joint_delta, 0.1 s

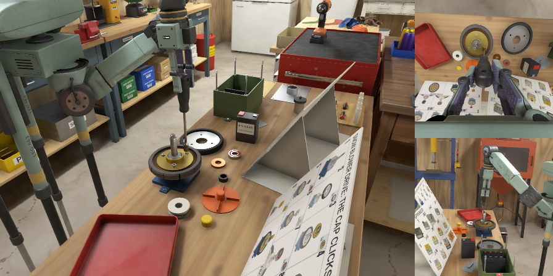R joints -42 114 55 96 61 115 122, 628 -99 288, 6 -4 -100, 21 98 -2, 31. Torso joints 610. Base. Camera 856 -794 570, -20 83 -53, 98 22 -2

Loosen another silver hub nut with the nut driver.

R502486488500501505785491 B500500500
